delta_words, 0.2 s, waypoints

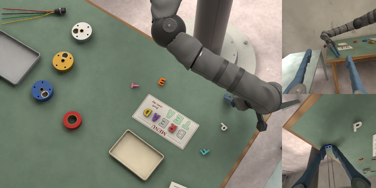R 244 1427 616, -23 88 41, -88 0 -48, 23. L 482 1236 815, -59 7 -80, -75 32 58, 124. Camera 2265, -4 91 40, 100 4 0

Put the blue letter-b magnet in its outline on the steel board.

R left 4 up 19 near 3 cw 7 close 10 L right 0
